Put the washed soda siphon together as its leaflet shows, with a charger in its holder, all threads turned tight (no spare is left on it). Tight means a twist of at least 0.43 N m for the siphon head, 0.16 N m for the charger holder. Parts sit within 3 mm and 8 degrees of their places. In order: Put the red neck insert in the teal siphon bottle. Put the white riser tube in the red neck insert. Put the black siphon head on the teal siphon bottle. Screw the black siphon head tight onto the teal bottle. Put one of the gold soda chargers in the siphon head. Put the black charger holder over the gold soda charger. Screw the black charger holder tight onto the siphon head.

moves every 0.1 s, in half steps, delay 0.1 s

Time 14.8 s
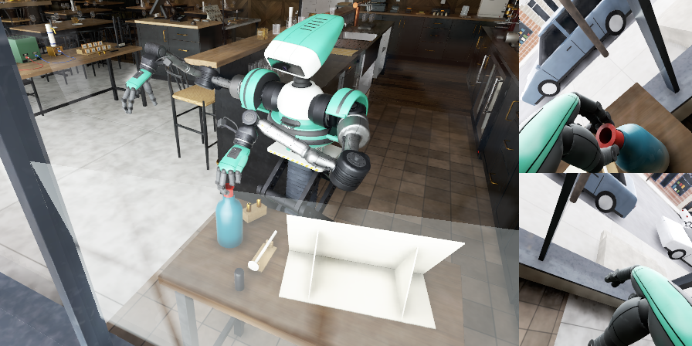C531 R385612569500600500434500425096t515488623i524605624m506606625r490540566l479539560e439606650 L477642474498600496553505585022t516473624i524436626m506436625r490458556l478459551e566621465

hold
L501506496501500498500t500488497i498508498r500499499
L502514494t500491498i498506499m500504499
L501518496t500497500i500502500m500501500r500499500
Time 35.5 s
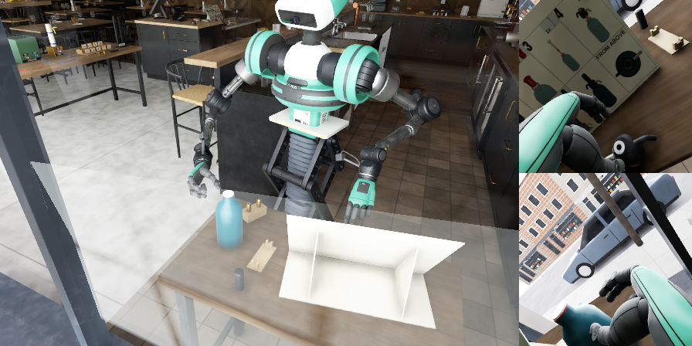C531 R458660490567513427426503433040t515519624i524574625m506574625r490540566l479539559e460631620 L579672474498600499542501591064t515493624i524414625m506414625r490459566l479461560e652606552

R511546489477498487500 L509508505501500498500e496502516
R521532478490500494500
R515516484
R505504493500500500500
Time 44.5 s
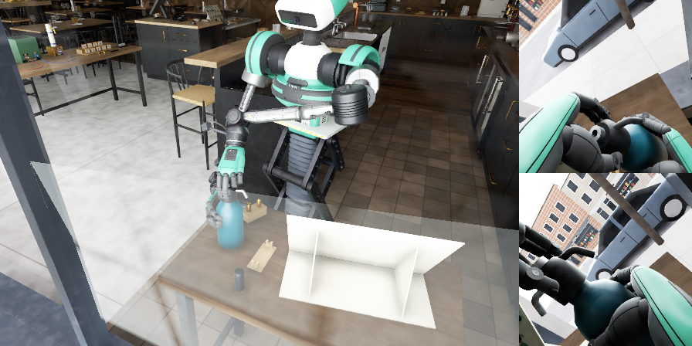C531 R477666470568501427427500432088t515489623i521592626m504592626r487591622l473593608e478639598 L476643471504600501543498590044t516484624i523425625m505425625r490457556l478459551e566573471

L500500500502622501500t499478495
L500500500501614503500e567486487
L501500498501600503500e543484493
R500502500501500498500 L501500498501588503500
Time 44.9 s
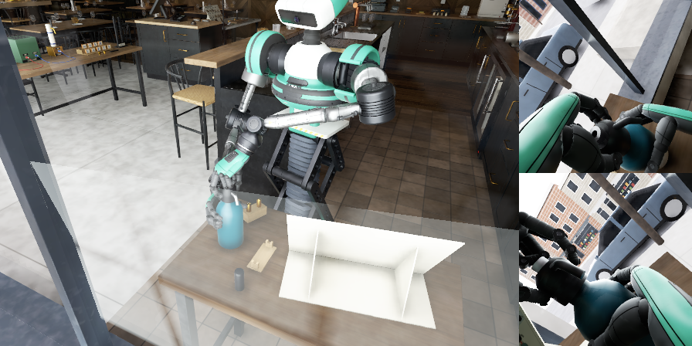C531 R477666470568501427427500432088t515489623i521592626m504592626r487591622l473593608e478638598 L476643472503600498594498534044t516484624i523425625m505425625r490457556l478459551e579570469

Rt500511503i499492500r500497500 L499500497501582503500
L498498495500580500500
L498498495500578500500
L499498497502584501500e485566505
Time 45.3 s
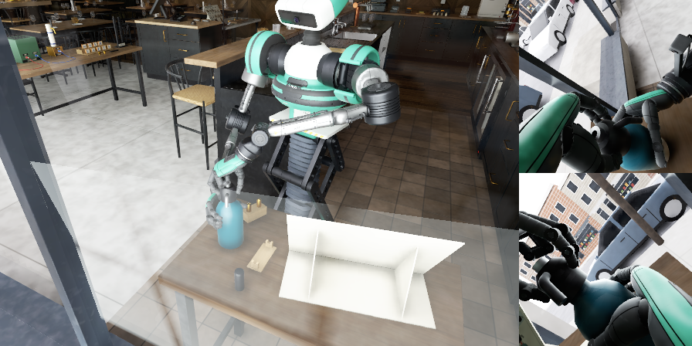C531 R477666470568501427427500432089t516488623i521592625m504592626r487592622l473593608e478639598 L476643471502600496598498480044t516484624i524425625m506425625r490457556l478459551e580573468

L501500498502594501500e468580511
L501500498502604501500t498477495m501510497
L501500498500612500500
L498500499501618498500
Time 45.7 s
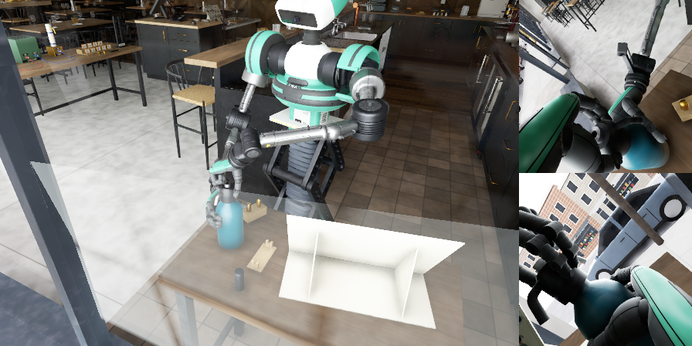C531 R477666470568501427427500432089t516489623i521593625m504593626r487592622l473593608e478639598 L476643471498600496563498422044t516484624i524425625m506424625r490457556l478459551e570585471

L498500499501622498500
L500498500501608498500
L500498500501566498500
L500498500499526497500
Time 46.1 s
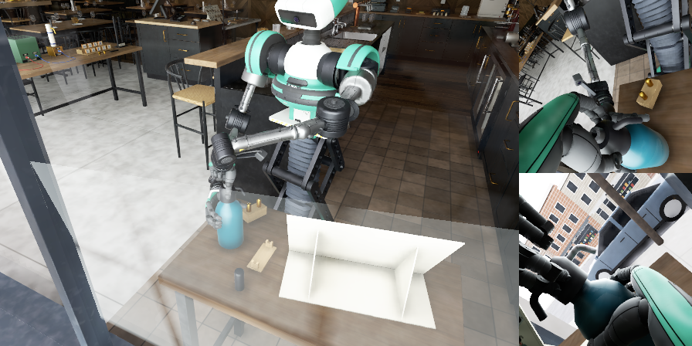C531 R477666470568501427427500432089t516489623i521593625m504593626r487592622l473593608e478639598 L476643471496600499499499400044t516484624i524425625m506424625r490457556l478459551e548585481

L503498499
hold
Rt498511503r501497500l499498501
Lt498480496i499510499m501509498
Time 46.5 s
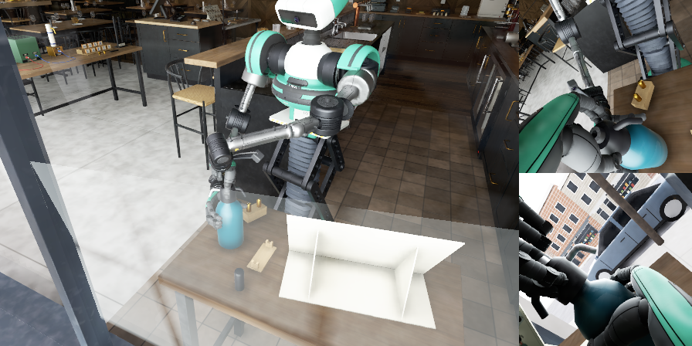C531 R477666470568501427427500432089t516488623i521593625m504593626r487592622l473593608e478639598 L477643471497600499497498400044t515484624i524425625m506424625r490457556l478459551e547585481

Lt499491499i499504500m500504500
L498496499t500501500i500499500m499500500
L499494497501500498500m500499500
Rl500501500 L497490497502500494500t500501500i500498500m500498500
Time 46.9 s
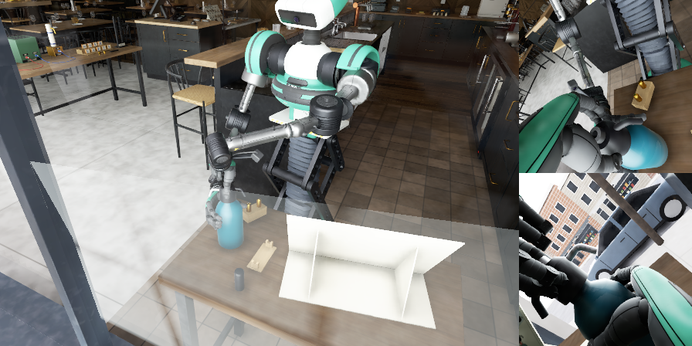C531 R477666470568501427427500432089t516489623i521593625m504593626r488592622l472594607e478639598 L476643471497600499497499400048t516485624i524423625m506423626r490457556l478459551e547585482

L497472497t500502500i500498500
L498450499501500496500t500503500i500497500m500497500e498472499
L501454498501468498500e543478467
L503476499500422500500r500501502l500501501e597498439
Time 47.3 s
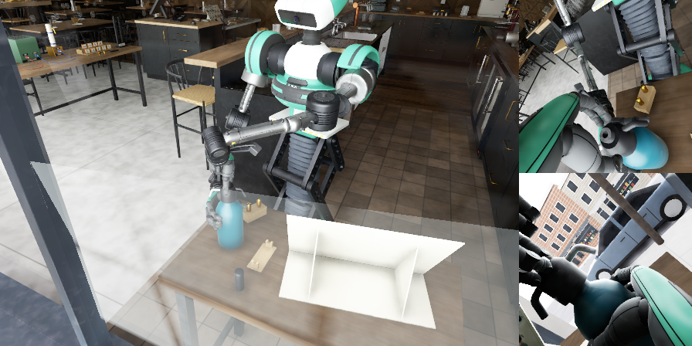C531 R477666470568501427427500432089t515488623i521592625m504593626r488592622l472596607e478639598 L476635471500600500503500400053t516488624i524420625m506420626r490457556l478459551e547581481

L505496498500388500500r500501504l500501503e640508432
L504500500501376503500t500499500
L502502501503378503500r500501506l501501505
L499500502503388503500e601480477
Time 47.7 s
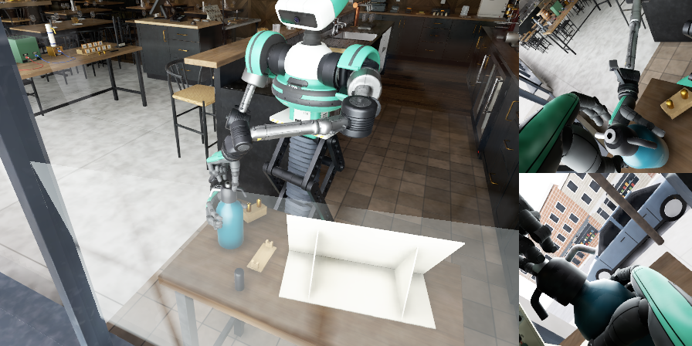C531 R477666470568501427427500432089t515488623i521592625m504592626r488592622l473596607e478639598 L477635470500600499574499432053t516488624i524420625m506419626r490459560l478460555e573581470

L499498504501396503500r500501505l500500503
L499498502501404503500r500500502l500500502
L499500502501412503500r500500502l500500502
L501502503499416502500e518494498
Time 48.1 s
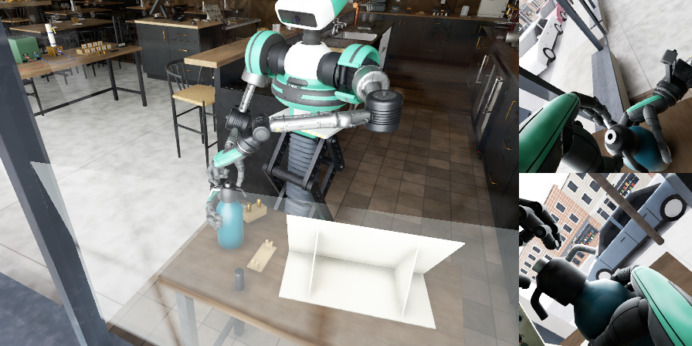C531 R477666470568501427427500432089t515488623i521592625m504592626r488592622l473596607e478639598 L477635471500600500600500493053t516487624i524420625m506419626r490460565l478460558e584575468

L499500502500410500500e502514501
L498500499500404500500
L496498499500396500500
L497502501498386499500e432504508
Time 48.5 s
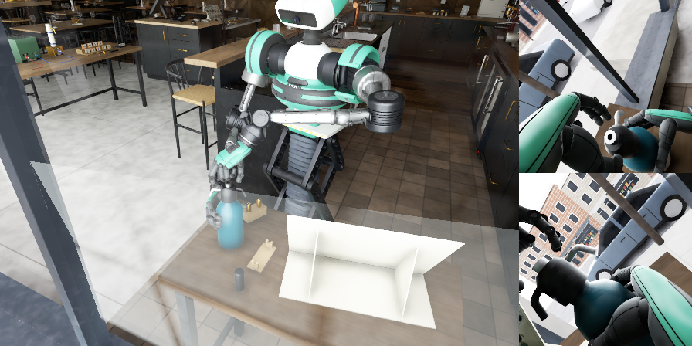C531 R477666470568501427427500432089t515488623i521592625m504592626r488592622l473596607e478639598 L477635471499600500584500554053t516487624i524420625m506419626r490460566l478460559e582577469

L497500501498376499500
Rt500512503i500493501m501499500r499497500l499498501 L498500499498372499500
L500510500498398499500t500497500i499501500m500502500e410516527
L502532501499444497500t500493499i499504500m500504499r500500499l501500499e445516519
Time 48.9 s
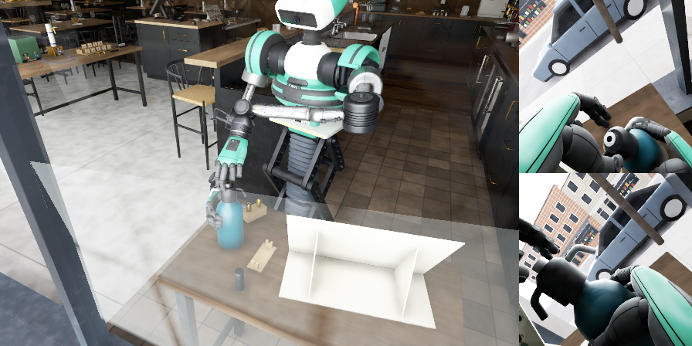C531 R477666470568501427427500432088t516489623i521592626m505592626r487592622l472595607e478639598 L476635471498600500520501598053t516487624i524420625m506419626r490460566l478460559e564579472

L502542501t499495500i500505500m500505500r500500501l501501501
L502538501t499496500i500510500m500505500
L503524499t500501500i500505500m500505500r500500501l500500501
L501514498t501496500i499500500m500501500
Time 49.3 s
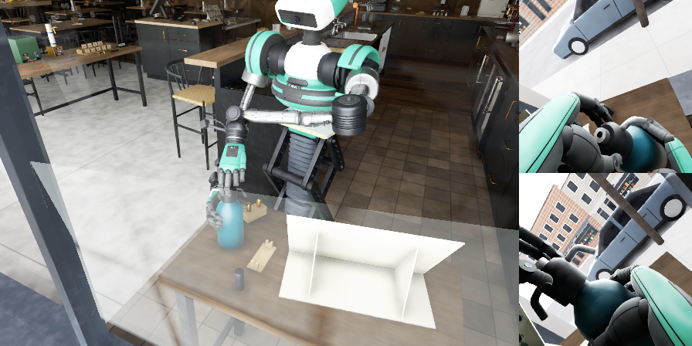C531 R477667470568501427427500432088t515490624i521592626m505593626r487592622l472596607e478639598 L476641471499600499512501599046t514486624i524426626m506424625r490460567l479461560e562582473

L500510500501524498500t501486498i499502499m500504498r500500497l500499498
L500506500501564498500t502477497i499506499m500507498l501500497
L503504499500596500500t501476496i500509499m500509498r500500497l501500497e578482475
L503504497500610500500i500510499m500510498r500500497l501500497
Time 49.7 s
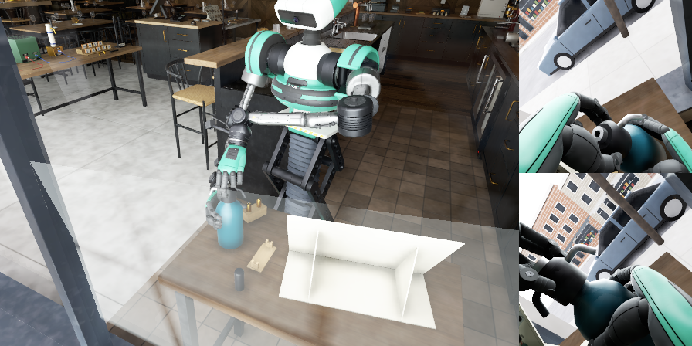C531 R477666470568501427427500432088t516490624i521592626m505593626r487592622l472595607e478639598 L476642471499600499546501589044t516484624i523425625m506424625r490460564l479461557e570581471

L503504497500612500500i499511498r500500497
L501506498500614500500r500500497l500500498e566484489
L501506498502606501500t499477495i499510498r500500497l500500498
L500504496502594501500e520484497
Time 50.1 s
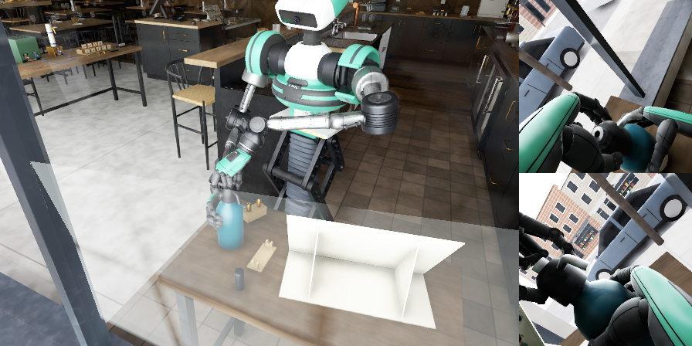C531 R477667470568501427427500432088t515490624i521592626m505593626r487592622l472596607e478639598 L476642472500600500594500534044t517484624i524426625m506425625r490460560l479460554e582577468

Rm499499500r501497500l501498501 L500504494501584503500r500499497l500499498
L500504494499582502500
L500504496499582502500t498478495r500499498l500499498
L499504497500586500500
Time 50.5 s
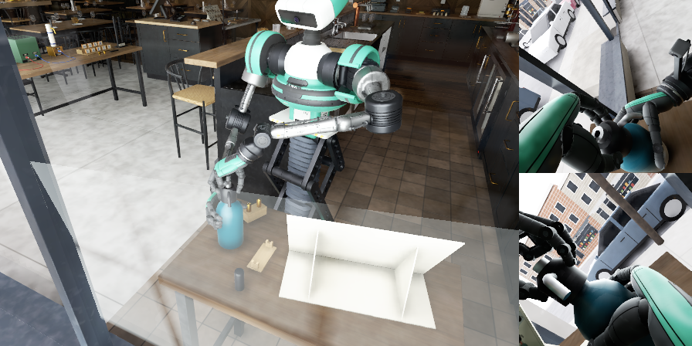C531 R477666470568501427427500432087t516490624i521593626m504593626r488592622l473595607e478639598 L477642471500600499598500478044t517484624i524425625m506425625r490459558l479459552e582578469

L500504496502594501500
L500504496502606501500t497478495r500499499l500499499
L497504497500612500500
L496504499500614500500
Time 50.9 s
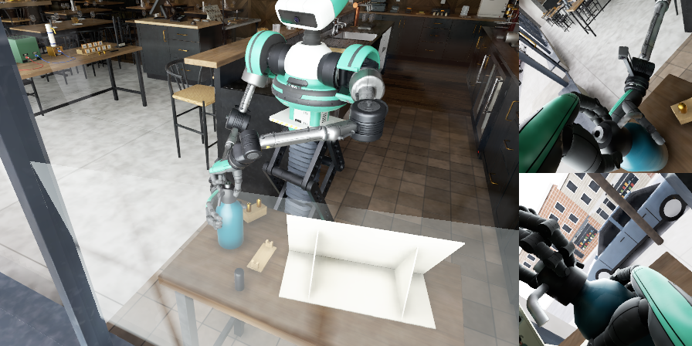C531 R477666470568501427427500432087t516491624i521593626m504593626r488592622l473596607e478639598 L476642471499600500562500421044t517483624i524425625m506424625r490458556l478458551e568585472

L498504499500610500500t496478495r499499499
L499504497500604500500
L499504497498572499500
hold
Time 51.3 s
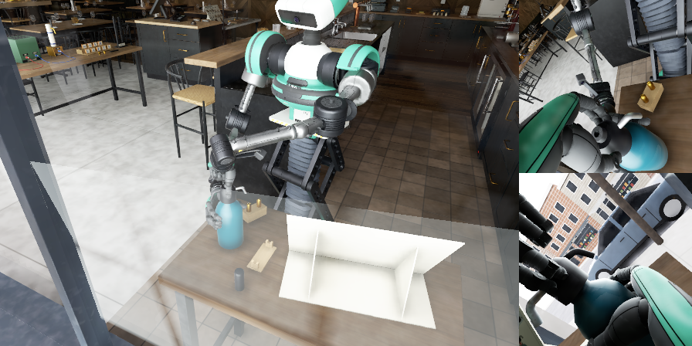C531 R477666470568501427427500432087t516491624i521593626m504593626r488592622l473595607e478639598 L476642471499600501501501400044t515483624i524425625m506424625r490457556l478458551e545585483

L501504498498508499500
hold
hold
L496502499t499488498i499506499m500506499
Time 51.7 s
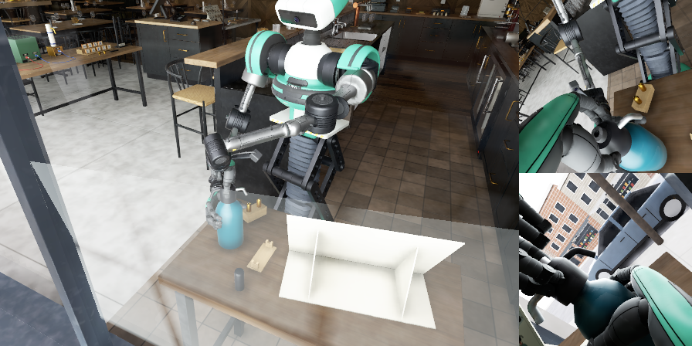C531 R477667470568501427427500432087t516491624i521593626m504593626r488592622l473596607e478639598 L477642471499600501497501400044t515483624i524425625m506424625r490457556l478458551e544584484

L496500499t500499500i500501500m500501500
L498498499t500501500i500499500m500499500
L499492497t500502500i500499500m500499500
L499470497t499502500i500498500m500498500
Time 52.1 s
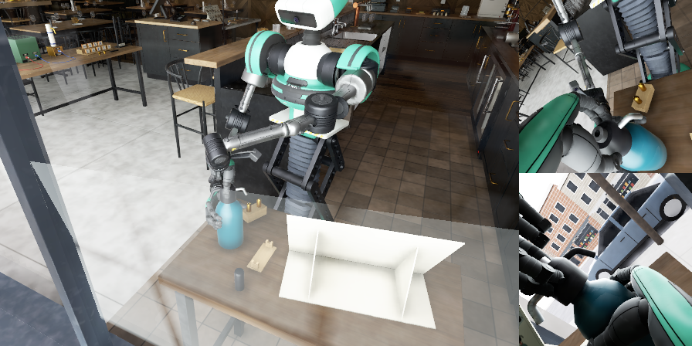C531 R477667470568501427427500432087t516491624i521593626m504593626r488592622l473596607e478639598 L476642471500600500497500400048t515485624i524423625m506422625r490457556l478458551e544584483

L500452500500494500500t500502500i500498500m500498500e517474485
L500460500500454500500t500503500i500498500m500497500e565482454
L502484501500412500500t500502500i500498500m500499500r500502502l500501501e611500436
L504498500502382501500r500502506l501502505e641506435
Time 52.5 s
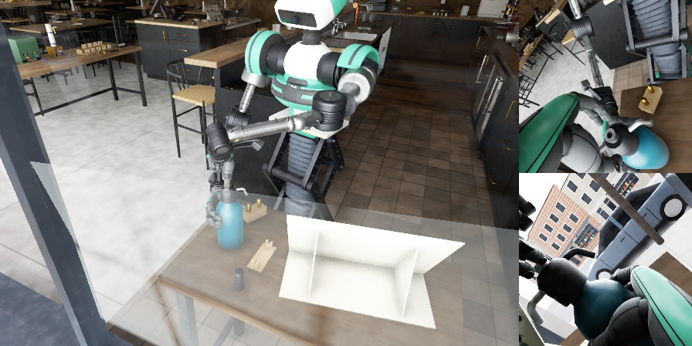C531 R477667470568501427427500432087t516490624i521592626m504593626r488592622l473596607e478639598 L476635471500600499526499403053t515487624i524420625m506419625r490458556l478458551e555581476

L503498499501376503500i499499500r500500505l500501504
L502498501501380503500r500500504l501502504
L499500502501390503500l501501505
Rl499497501 L499498504501400503500r500500502l501501504e569466488
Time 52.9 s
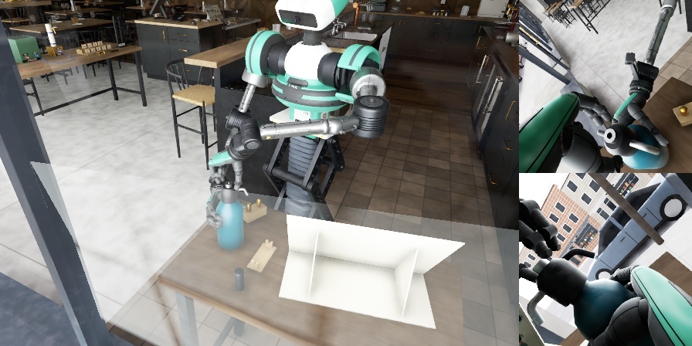C531 R477667470568501427427500432087t516490624i521592626m504593626r488592622l473596607e478639598 L477635471501600499588499452053t515488624i523419625m506419625r490459562l479461556e578580469

L499498502501408503500r500500502
Rl499499501 L499498502501414503500r500500502l500500501
Rl499495502 L499500502499414502500r500500502e515504499
L499500502500408500500r500500502
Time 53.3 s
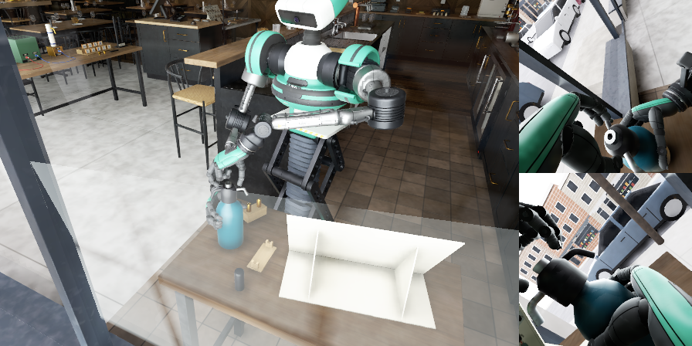C531 R477667470568501427427500432087t516490624i521592626m504593626r488592622l472595607e478639598 L477635471500600500599500511054t515488624i523419625m506419625r490459564l478461559e585574468

Rl500497501 L498502499500402500500
Rm500498500l500496501 L498500499500392500500r500501501
L498500499498382499500
L498498499498374499500e407508518
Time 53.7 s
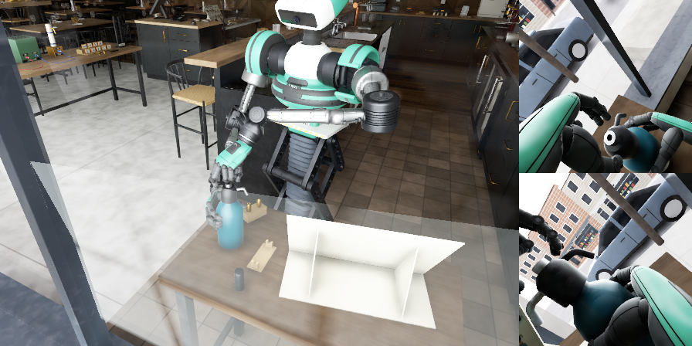C531 R477667470568501427427499432088t516489623i521591626m504592626r488591622l473594607e478639598 L477635471499600501567500574054t515488624i523419625m506419625r490460566l478461559e577577469

L498500499498376499500t500498500i500501500m500501500
L499516502499412497500t500495500i500502500m500502500
L501538503499458497500t500499500i500501500m500501500
L504542501t500494500i500506500m500506500
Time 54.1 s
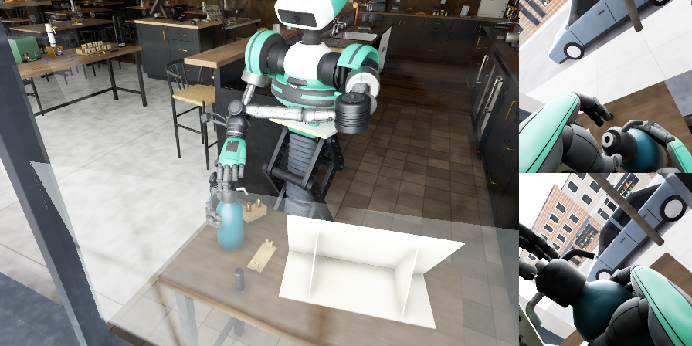C531 R477667470568501427427499432088t516488623i521591626m504591626r488591622l473594607e478639598 L476638471499600499513501599049t515485624i523421625m506421625r490460566l478461559e562581473

L504530500i500510500m500505500
L503518499t500501500i500505500m500505500
L500510500501502498500t500498500i500501500m500501500
L500508500501534498500t501488499i500502499m500504499r500500499l500500499e523490490
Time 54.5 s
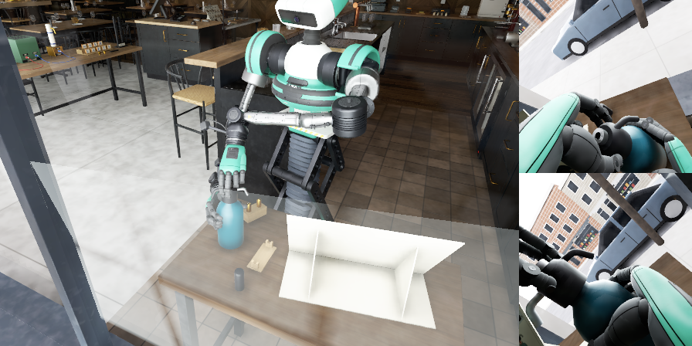C531 R477667470568501427427499432088t516488623i521591626m504591626r488591622l473594607e478639598 L476642471499600499513501599047t515487624i524426626m506425625r490460566l478461559e562583474

L500504500501574498500t501478497i499506499m500507498r500500497l501500497e563482477
L505502498500602500500t501476495i499509498m500510497
Ri499494500r499497500l500496502 L505502498500612500500t499477495r500500497l501499497e588484478
L503502499500612500500t499477495i499510498m500511497r500500497l501499497
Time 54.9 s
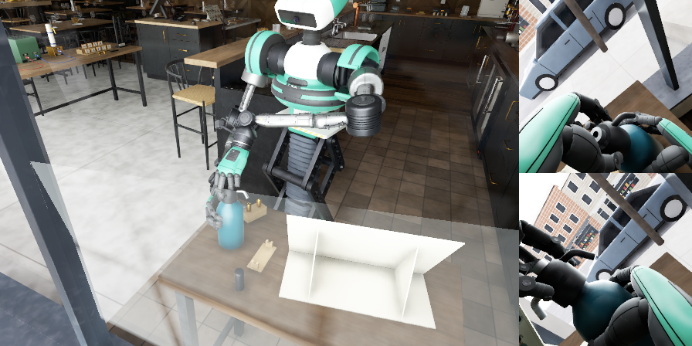C531 R477667470568501427427499432087t516489623i521591626m504592626r488591622l473592608e478639598 L477643471500600500566500575043t517484624i523427625m506425625r490460563l479461556e575580469

L500502500502612501500e559480491
L499502497501602503500r500500497l500500498e536478495
L500500496501590503500t498477495r500499497l500500498
L500500496501582503500
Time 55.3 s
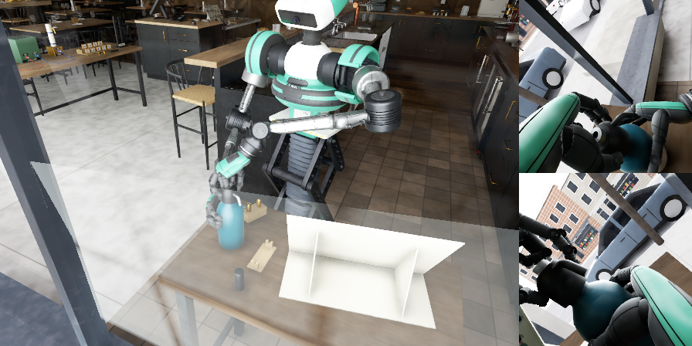C531 R477667470568501427427500432087t515490624i521592626m504592626r487591622l473592608e478639598 L477643472500600500599500515043t517484624i523427625m506425625r490460559l479460553e583576468

L498500495501582503500
L498500495501582503500r500499498l500499499e481544505
L497502497499588502500e463560511
L499502497500598500500
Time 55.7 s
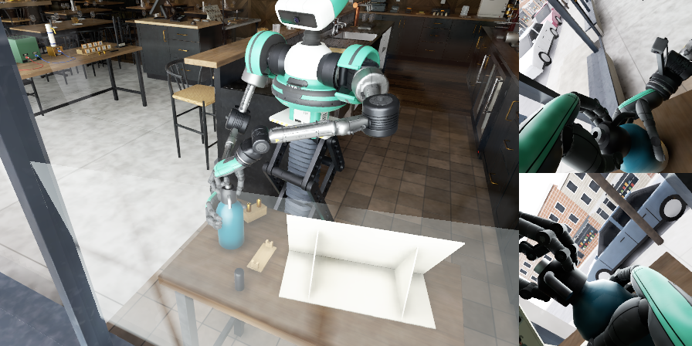C531 R477666470568501427427500432087t516491624i520593625m504593626r487592622l473592608e478639598 L477643471500600500592500460043t517484624i524427625m506425625r490459557l478459552e580583469

L499502497502608501500t496477495r500499499l500499499
L497502497502612501500
L496502499502612501500
Rt497509502i500491501r501496500l500498501 L496504499500612500500e360484562
